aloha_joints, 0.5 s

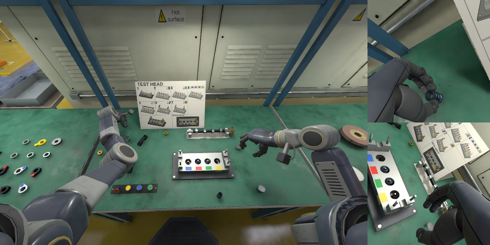R joints 92 50 -79 115 73 -81 -26, 394 -286 200, 0 1 -100, 78 63 1, 37, tips 16 21 124, 23 73 125, 6 73 125, -10 41 65, -21 38 58. L joints 4 54 46 33 -25 -43 -17, 690 373 36, 0 0 -100, -96 -26 0, 15, tips 15 -32 124, 24 -62 125, 6 -62 125, -10 -40 61, -21 -40 55. Torso joints 651. Base. Camera 112 -2 710, 66 -1 -75, -2 -100 0
[0.066, 0.942, 0.798, 0.578, -0.445, -0.757, -0.301, 0.16, 0.015, -0.032, 0.124, 0.024, -0.062, 0.125, 0.006, -0.062, 0.125, -0.010, -0.040, 0.061, -0.021, -0.040, 0.055, 1.614, 0.872, -1.374, 2.002, 1.267, -1.406, -0.456, 0.39, 0.016, 0.021, 0.124, 0.023, 0.073, 0.125, 0.006, 0.073, 0.125, -0.010, 0.041, 0.065, -0.021, 0.038, 0.058, 0.651, 0.000, 0.000, 0.000]

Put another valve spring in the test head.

[0.014, 0.924, 0.803, 0.687, -0.432, -0.830, -0.305, 0.00, 0.015, -0.037, 0.123, 0.023, -0.059, 0.125, 0.006, -0.058, 0.124, -0.010, -0.040, 0.059, -0.021, -0.041, 0.052, 1.736, 0.941, -1.261, 1.915, 1.367, -1.458, -0.518, 0.39, 0.016, 0.021, 0.124, 0.023, 0.072, 0.125, 0.006, 0.073, 0.125, -0.010, 0.040, 0.066, -0.021, 0.039, 0.060, 0.651, 0.000, 0.000, 0.000]
